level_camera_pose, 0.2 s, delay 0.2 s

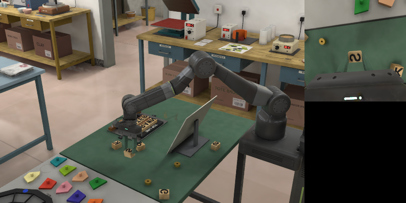R -128 938 1430, -4 97 -23, -80 11 59, 41. Base. Camera 1024, -1 43 90, 100 2 0
R468734607496597477420511559041 B500500500

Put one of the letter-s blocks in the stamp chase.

R464734637496597477420510559030
